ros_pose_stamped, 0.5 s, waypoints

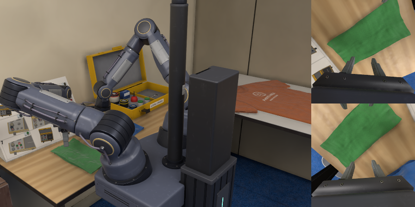R 416 -57 81, 4 6 -100, 80 -60 0, 51. L 511 68 80, 0 0 -100, -80 60 0, 51. Base. Camera -585 792 778, 58 -72 -38, -77 -63 0
right_pose: {position: {x: 0.4165, y: -0.0569, z: 0.0806}, orientation: {x: -0.893, y: -0.448, z: -0.034, w: 0.018}}
right_gripper: {position: 0.0512}
left_pose: {position: {x: 0.5107, y: 0.0681, z: 0.0802}, orientation: {x: -0.450, y: 0.893, z: -0.001, w: 0.001}}
left_gripper: {position: 0.0506}
base: {forward: 0.0000, left: 0.0000, turn_left: 0.000}

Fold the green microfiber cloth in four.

right_pose: {position: {x: 0.4608, y: -0.0336, z: 0.0543}, orientation: {x: -0.734, y: -0.675, z: -0.052, w: 0.047}}
right_gripper: {position: 0.0542}
left_pose: {position: {x: 0.4697, y: 0.0776, z: 0.0529}, orientation: {x: -0.677, y: 0.736, z: -0.001, w: -0.001}}
left_gripper: {position: 0.0546}
base: {forward: 0.0000, left: -0.0002, turn_left: 0.000}
